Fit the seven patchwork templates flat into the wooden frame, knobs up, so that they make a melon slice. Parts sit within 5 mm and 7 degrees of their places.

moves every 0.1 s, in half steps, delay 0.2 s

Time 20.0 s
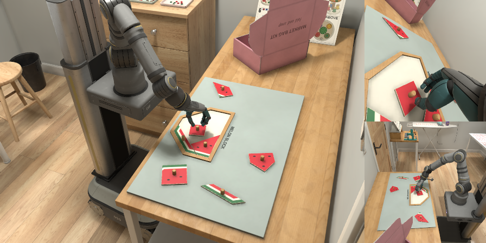C541 R499709492501600499598499518021t512523604i517556605m504557605e436610530

hold
R500516500502500501500t500502500i500497500m500498500
R501530498t500504500i500495500m500496500
R501536498i500495500
R501526498t500504500i500495500m500496500
R500514500t500504500i500495500m500496500
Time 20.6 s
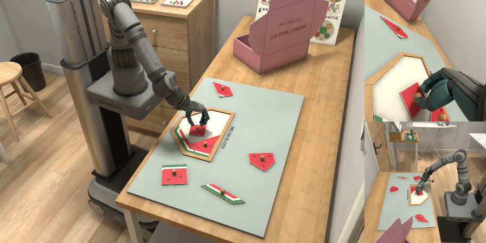C541 R499711493500600500599500517018t512524604i517554605m504555605e436611528

Ri500495500m500496500
Rt500504500i500494500m500496500
Rt500499500
Rt500503499i500497499m500500499
R500498497t501506498i500498498m500500499
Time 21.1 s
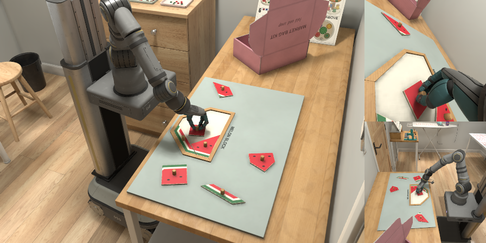C541 R499715493500600500599500517007t513528605i518547606m504549605e437612526

R500488497t501508498i500497498m500499499
R500476497500498500500t501506499i500497499m500498500
R498478490500482500500
R495488481500462500500t500504499
R490496468500440500500m500497499
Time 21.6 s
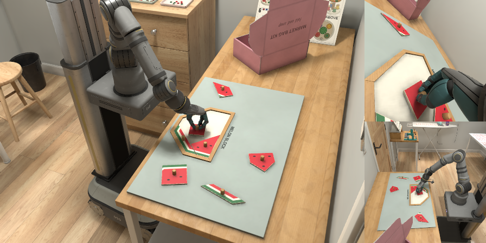C541 R499713492500600500599500517006t513530604i518546605m504550605e436612527

R485500462500430500500
R484502463500434500500
R489504470500448500500t501506499
R494504482500470500500t501506498i499496499m500497499
R498502493500486500500
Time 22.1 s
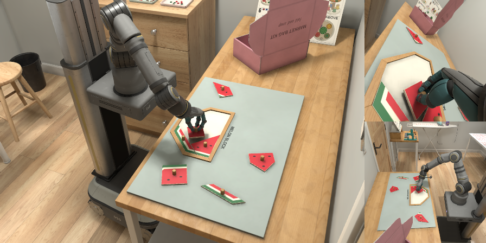C541 R497712486500600500582500558005t513530604i518546605m503549605e438619516

Rt500506498m500496499
Rt500505499i500497499m500497499
Rt500504499
R501500498500500500500
R500500500504490495500i500498499
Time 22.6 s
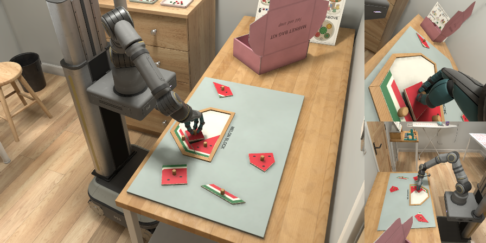C541 R496712484500600500576500565005t513530604i517545606m503549606e438620514

R498500499506482492500
R498500499506480492500
R500502500504486495500
R500508500
R500512500
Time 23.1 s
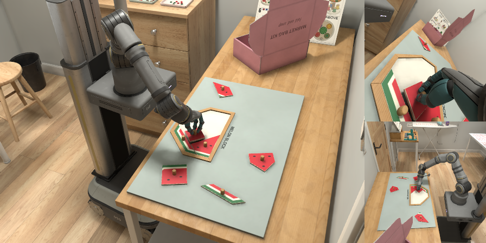C541 R496712484503600503570495571005t513530604i518545605m503549606e438622512

R500512497
R498508496
R498506496t500501500i500499500m500499500
Rt500499500i500501500m500501500
Rt500498500i500501500m500502500
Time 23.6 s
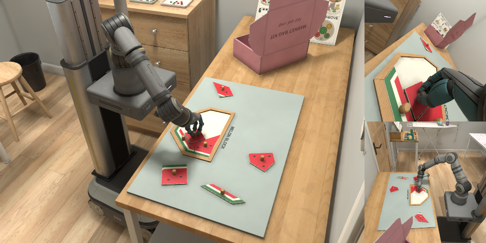C541 R496714484504600504568494573005t513530604i518545605m503549606e438624510

Rt500498500i500502500m500502500
Rt500497500i500503500m500503500
Rt500495500i500508500m500505500
Rt500495500i500509500m500505500
hold
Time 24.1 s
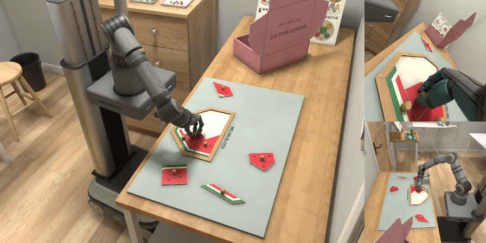C541 R496715484504600504568494573011t513526605i518548605m503552606e438624510

hold
Re509498505
R500502500e525494513
Re543490520
Re553490527
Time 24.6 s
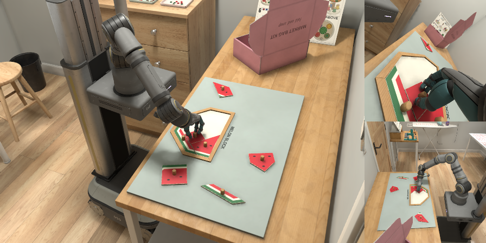C541 R496715484504600504568494573021t513522605i518556605m503556606e440624511

Re557492529
Re557496529
Re557500529
Re557502529
Re557508529
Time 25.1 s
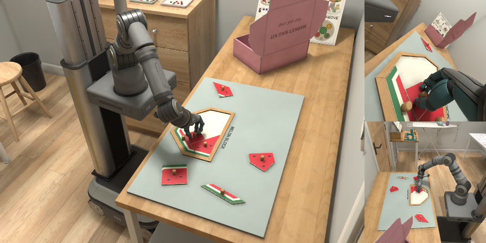C541 R496715484504600504568494573021t513522605i518556605m503556606e449622515

Re559510529
Re561516530
Re562520531
Re562528531
Re564534533
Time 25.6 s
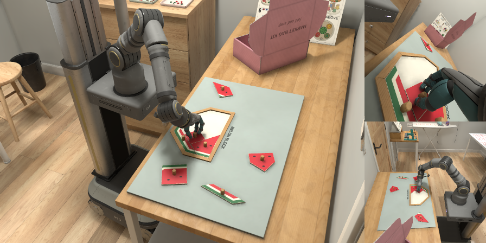C541 R496715484504600504568494573021t513522605i518556605m503556606e465625523

R500490500e552528531
R501466498
R504452508500504500500
R514460530499516502500
R526478559500528503500
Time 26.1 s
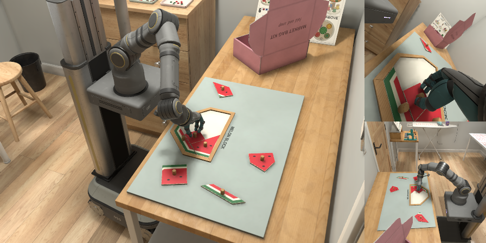C541 R496711484504600504568494573021t513522605i518556605m503556606e473628529

R542488587500542503500
R549490604500548503500e456436593
R552492612500554503500e437436594
R551494613502554504500e421442582
R551496613502554504500e403448562
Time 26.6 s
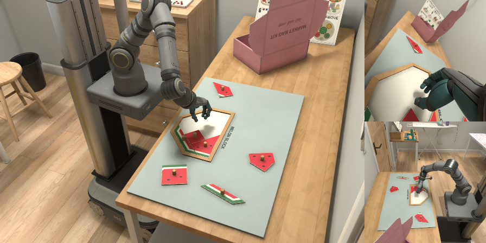C541 R505707502503600502587496550021t513522605i518556605m503556606e465615546

R551498613500552503500e396456540
R553500615500554503500
R551502613500554503500
R551504613499554502500
R549506606499552502500
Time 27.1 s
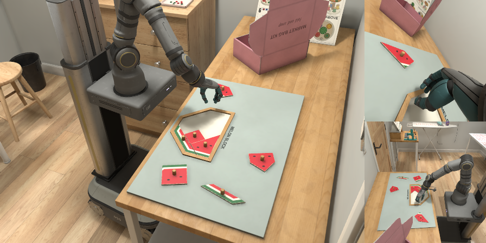C541 R516707527501600502599499510021t513522605i518556605m503556606e445606555

R544508591499544502500e504500532
R537508578499538502500e523506566
R534506568500534500500e527518608
R533502564500532500500e521532640
R529498558498528499500
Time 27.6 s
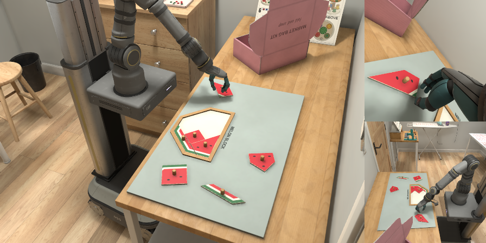C541 R524709547499600501597501478021t513522605i518556605m503556606e445607565

R519498539498518499500
R509498521
hold
hold
hold
